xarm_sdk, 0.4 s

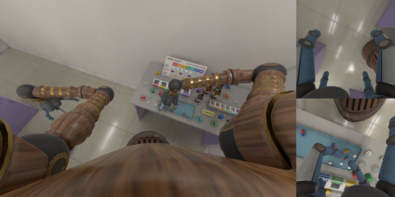R 421 -195 50, -1 0 -100, 77 63 -1, 29, tips 0 -24 163, 146 0 157, 0 24 163, -143 0 161. L 437 652 71, 0 0 -100, 69 -73 0, 195, tips 0 110 179, 110 0 179, 0 -110 179, -110 0 179. Camera 99 -5 840, 44 -4 -90, -8 -100 0
right.set_servo_cartesian([421.4, -194.9, 50.3, -179.6, -0.2, 129.3])
right.set_gripper_position(126)
right.move_thumb(0.0, -24.1, 163.1)
right.move_index(145.8, 0.1, 157.2)
right.move_middle(0.0, 24.4, 163.0)
right.move_ring(-142.5, 0.0, 160.7)
left.set_servo_cartesian([436.8, 651.5, 71.1, -179.9, -0.2, 43.4])
left.set_gripper_position(850)
left.move_thumb(0.0, 109.7, 178.9)
left.move_index(109.8, 0.0, 178.8)
left.move_middle(0.0, -109.8, 178.8)
left.move_ring(-109.8, 0.0, 178.8)

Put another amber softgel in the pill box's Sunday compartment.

right.set_servo_cartesian([420.6, -195.2, 7.4, -179.5, -0.2, 128.8])
right.set_gripper_position(127)
right.move_thumb(0.0, -24.0, 162.5)
right.move_index(145.9, 0.1, 157.1)
right.move_middle(0.0, 24.3, 163.0)
right.move_ring(-146.2, 0.0, 157.0)
left.set_servo_cartesian([436.9, 651.4, 71.2, -179.9, -0.2, 43.4])
